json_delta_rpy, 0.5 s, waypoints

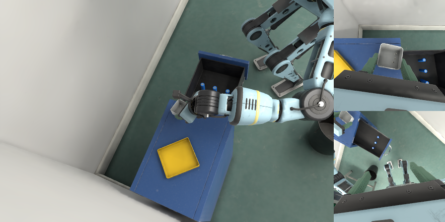R 431 29 1009, 0 0 -100, 0 -100 0, 110. L 688 264 671, 36 -45 -82, -84 -53 -8, 59. Camera 710 678 1562, 4 -44 -90, -91 36 -22

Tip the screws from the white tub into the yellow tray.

{"right": {"position": {"x": 0.0, "y": -0.1, "z": -0.1}}, "left": {"position": {"x": 29.4, "y": 40.1, "z": 16.6}, "rotation": {"roll": 15.6, "pitch": 1.9, "yaw": -13.4}, "grip": 0.50}}
